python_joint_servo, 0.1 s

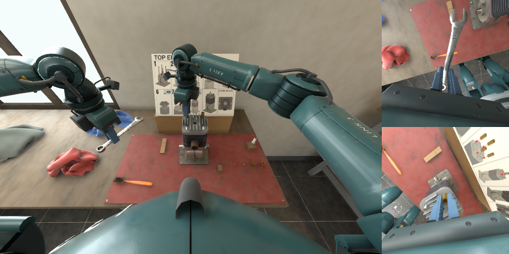R joints 88 5 -82 67 -95 97 171, 521 16 256, 1 0 -100, 94 -34 1, 12. L joints 112 63 -102 126 -78 90 32, 358 239 289, 1 1 -100, -51 -86 -1, 12. Torso joints 448. Base. Head 0 46. Camera 110 0 592, 70 0 -72, 0 -100 0
right.servo_j([1.543, 0.087, -1.433, 1.168, -1.655, 1.684, 2.989])
right.gripper.move(0.012)
left.servo_j([1.948, 1.092, -1.782, 2.202, -1.370, 1.573, 0.551])
left.gripper.move(0.012)
torso.move(0.448)
base.move(0.000, 0.000, 0.000)
head.move(-0.001, 0.801)

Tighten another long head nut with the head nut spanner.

right.servo_j([1.544, 0.088, -1.434, 1.172, -1.660, 1.680, 2.989])
right.gripper.move(0.000)
left.gripper.move(0.000)
